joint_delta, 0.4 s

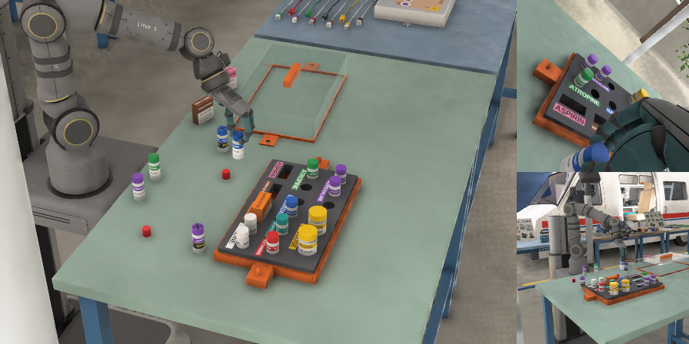R joints -47 -12 -20 124 -41 48 70, 416 95 110, -1 0 -100, 94 -35 -1, 16, tips 12 24 105, 19 52 105, 3 53 105. Torso joints 465. Camera 1003 -1361 1120, -29 77 -58, 94 34 -1

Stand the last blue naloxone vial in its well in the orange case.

R600704383303779360093485t503520494i498488496m500494498
